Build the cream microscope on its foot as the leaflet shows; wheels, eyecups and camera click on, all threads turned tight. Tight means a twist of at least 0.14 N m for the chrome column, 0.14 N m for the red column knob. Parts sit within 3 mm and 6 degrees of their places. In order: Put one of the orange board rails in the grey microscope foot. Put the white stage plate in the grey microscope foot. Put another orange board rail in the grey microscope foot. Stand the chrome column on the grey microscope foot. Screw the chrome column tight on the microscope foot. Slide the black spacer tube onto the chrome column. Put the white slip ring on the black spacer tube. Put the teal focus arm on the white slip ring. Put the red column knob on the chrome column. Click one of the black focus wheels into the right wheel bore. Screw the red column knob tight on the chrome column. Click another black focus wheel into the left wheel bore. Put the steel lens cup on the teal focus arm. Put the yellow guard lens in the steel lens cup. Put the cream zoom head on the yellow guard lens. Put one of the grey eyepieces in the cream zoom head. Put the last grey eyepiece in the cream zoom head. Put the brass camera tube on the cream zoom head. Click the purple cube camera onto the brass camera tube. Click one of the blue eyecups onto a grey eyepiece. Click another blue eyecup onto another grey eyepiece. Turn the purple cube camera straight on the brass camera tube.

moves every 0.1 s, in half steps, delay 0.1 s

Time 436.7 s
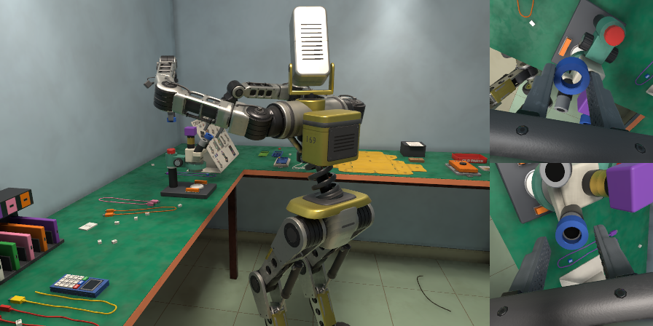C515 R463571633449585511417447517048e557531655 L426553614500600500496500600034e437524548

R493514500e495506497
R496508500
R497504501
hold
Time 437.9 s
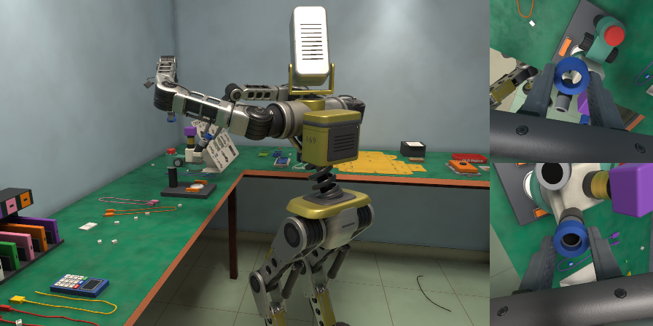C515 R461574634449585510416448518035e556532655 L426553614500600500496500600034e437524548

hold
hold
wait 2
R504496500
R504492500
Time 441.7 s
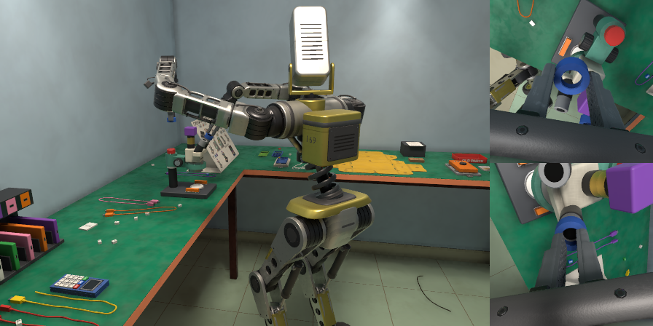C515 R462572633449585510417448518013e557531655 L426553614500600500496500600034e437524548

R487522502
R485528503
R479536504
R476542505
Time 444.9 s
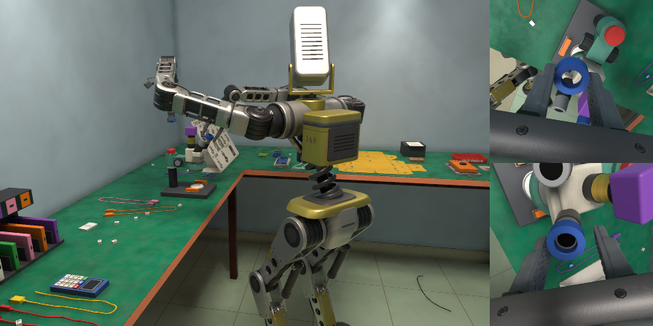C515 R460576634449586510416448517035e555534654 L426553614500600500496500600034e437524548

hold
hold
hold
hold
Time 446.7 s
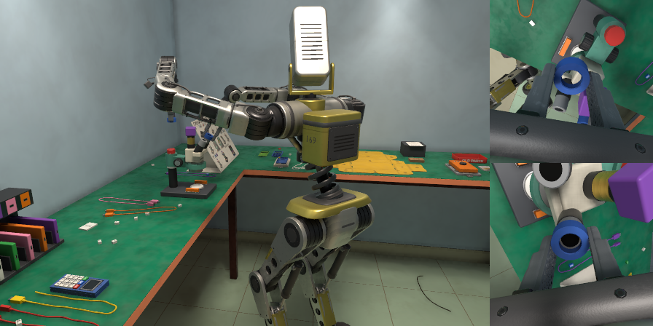C515 R460576634449586510416448517034e555534654 L426553614500600500496500600034e437524548

R499502502
R497504501
R495508501
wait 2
R496510500
hold
R496510500500500500514
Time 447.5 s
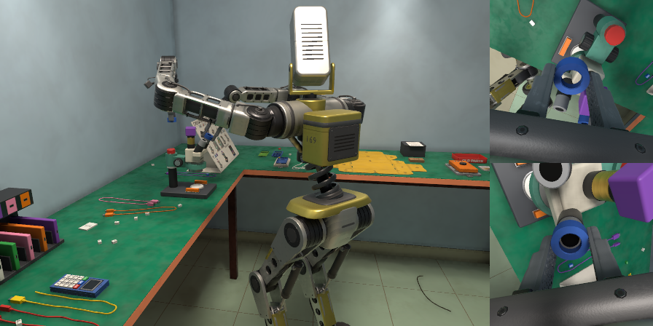C515 R460576634449585510416448517034e555535654 L427553614500600500496500600034e437524548

hold
hold
R500498500 L500498500
hold
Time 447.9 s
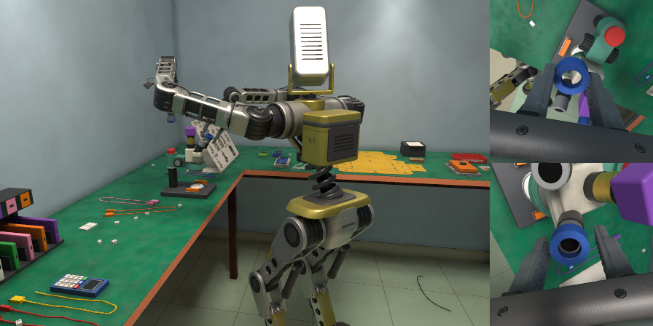C515 R459577634449585510416448517048e554535654 L426553614500600500496500600034e437524548

hold
R501498498
R508488498
R515476497
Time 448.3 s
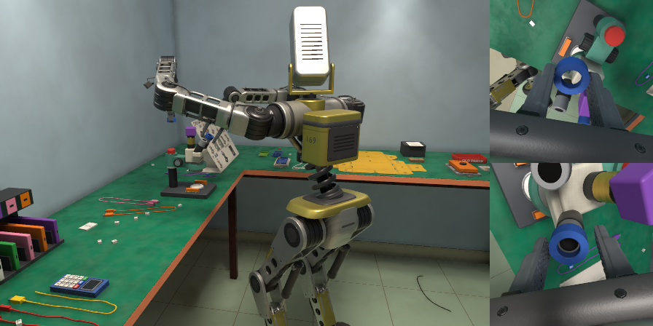C515 R460577634449585510416448517048e555535655 L426553614500600500496500600034e437524548

R520466498e517472507
R521464496e515472506
R514476496
R505492499
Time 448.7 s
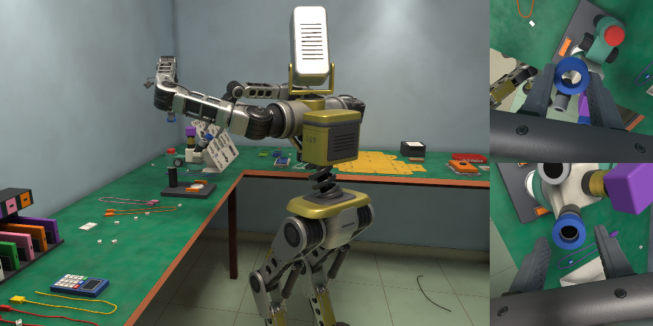C515 R464570633449585510416448517048e558530656 L426553614500600500496500600034e437524548

hold
hold
hold
hold
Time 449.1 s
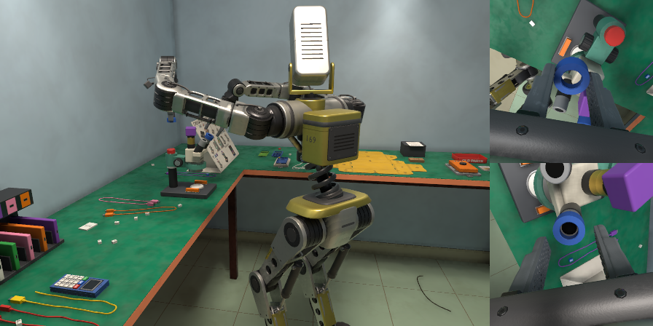C515 R464569633449585510416448517048e558530656 L426553614500600500496500600034e437524548

hold
hold
R528490519500500493500
R560480539496500486500 L507500500501500503500
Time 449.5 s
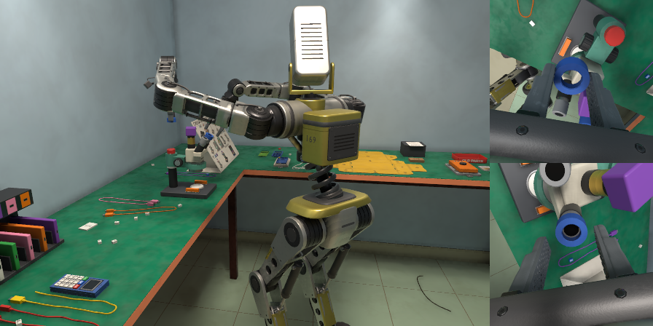C515 R465569633450586510416449517048e559530657 L426553614500600500496500600034e437524548

R583474552497500482500 L538498499502502513500
R592474557496500479500 L572498495505504524500
R597478560495500476500e566484529 L599500493507506532500
R600486562495500476500e566486526 L612506493507506536500e508474493
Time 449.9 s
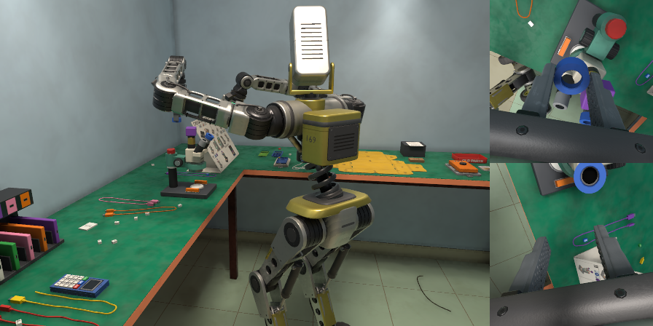C515 R482564644462592507410461519048e572527664 L437553613488599503499497600034e437523544

R602496563496500475500e565494524 L612522493508506539500e515462511
R602502563496500475500e564500521 L606540492506506538500e517464531
R599510564496500475500e563506518 L587560493507506536500e516474548
R599516564495500476500e563508515 L566572497504506533500e521472556
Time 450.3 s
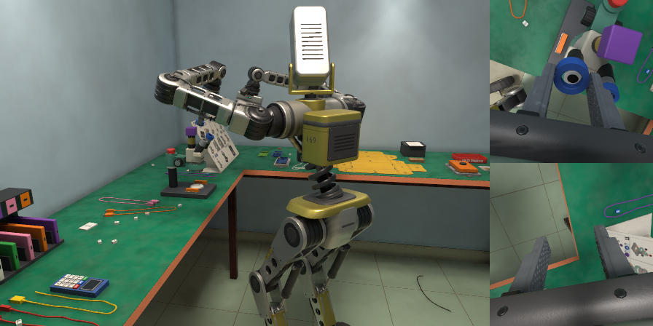C515 R504563658479598505404478520048e586527669 L460559612460591509505492600034e440516550

R598524561495500476500 L532568500502504520500e514484540
R593528558495500476500 L503554502
R575528546497500482500 L493532500
R554522534498500487500
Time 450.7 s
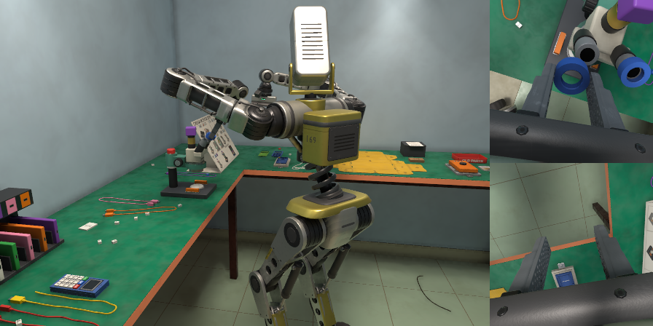C515 R524568671495600501402495520048e599530671 L465572612449585512508491599034e442515556

R530512520500500493500
R510504506500502496500
R500500500
hold
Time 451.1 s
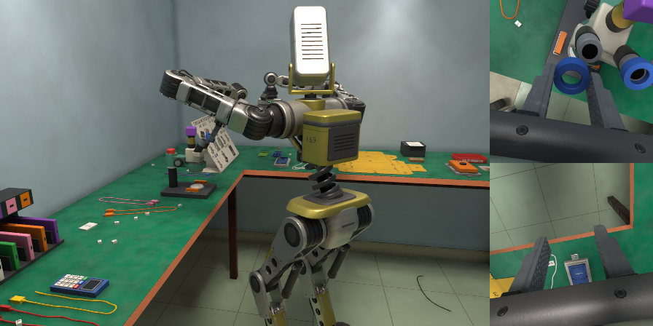C515 R530571674500600500402500520048e601531671 L465573612449585512508491599034e442515556

hold
hold
L499500502
L501500503
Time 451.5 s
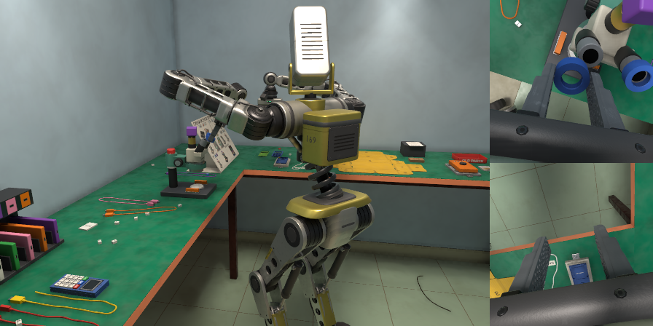C515 R530570674500600500402500521048e600531671 L465572612449585512508491599034e442515556

hold
hold
hold
hold
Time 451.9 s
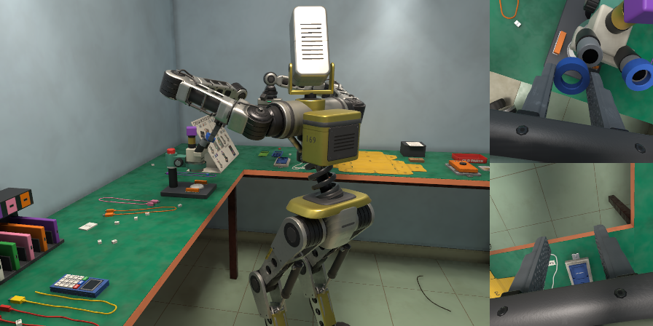C515 R530570674500600500402500521048e600531671 L465572612449585512508491599034e442515556

hold
L486494517
L475490532
L475498527
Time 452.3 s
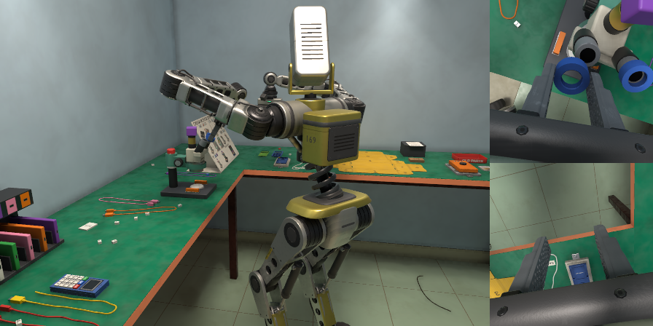C515 R530570674500600500402500521048e600531671 L463572615449585512508491599034e442516557

L483510513
L491508504
hold
L500500500
